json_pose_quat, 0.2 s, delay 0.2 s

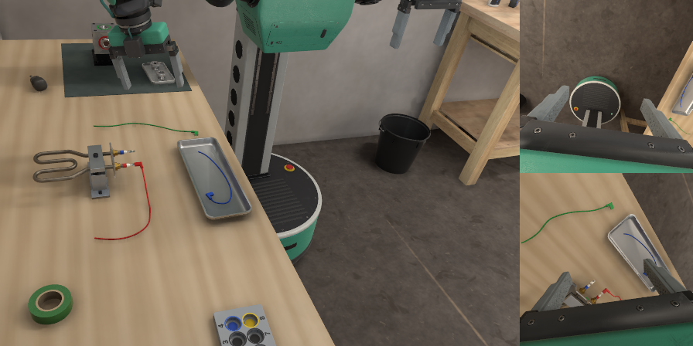R 417 -533 185, 7 24 -97, 52 82 24, 110. L 609 -19 335, 0 0 -100, 0 -100 0, 110. Camera 1295 -744 648, -69 40 -61, 41 90 13
{"right": {"position": [0.417, -0.533, 0.185], "rotation": [0.001, -0.271, -0.954, -0.126], "gripper": 0.110}, "left": {"position": [0.609, -0.019, 0.335], "rotation": [0.001, -1.000, 0.000, 0.000], "gripper": 0.110}}

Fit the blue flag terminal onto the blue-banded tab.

{"right": {"position": [0.475, -0.528, 0.125], "rotation": [0.050, -0.421, -0.891, -0.165]}, "left": {"rotation": [0.000, -1.000, 0.000, 0.000]}}
